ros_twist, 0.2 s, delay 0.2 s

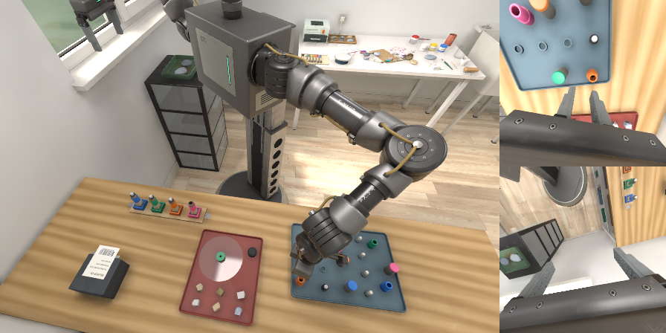R 390 -228 1351, 1 -9 -100, 79 61 -5, 110. L 280 615 902, 0 0 -100, 91 41 0, 28. Base. Camera 522 675 1646, -39 -50 -78, -78 63 -2

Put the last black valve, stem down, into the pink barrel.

right_twist: {linear: {x: 0.000, y: 0.000, z: 0.000}, angular: {x: 0.00, y: 0.00, z: 0.00}}
right_gripper: {position: 0.110}
left_twist: {linear: {x: -0.059, y: 0.140, z: -0.040}, angular: {x: 0.00, y: 0.00, z: 0.00}}
left_gripper: {position: 0.028}
cmd_vel: {linear: {x: 0.000, y: 0.000}, angular: {z: 0.00}}
